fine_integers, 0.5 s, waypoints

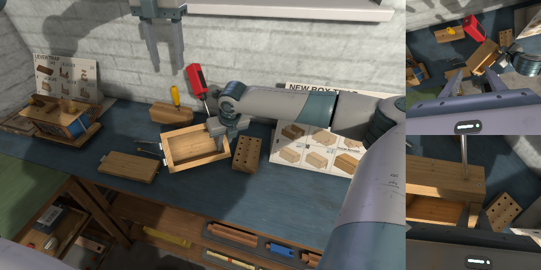R 629 -64 76, 19 13 -97, 57 -82 0, 19. L 622 101 387, 0 0 -100, -8 -100 0, 68. Base. Camera 131 -166 636, 67 24 -70, 30 -95 -4
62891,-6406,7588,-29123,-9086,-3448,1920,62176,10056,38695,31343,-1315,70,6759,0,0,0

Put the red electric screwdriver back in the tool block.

67638,-4314,6581,-24795,-10273,-9663,6,62164,10117,38698,31343,-1316,82,6759,-42,-51,-3
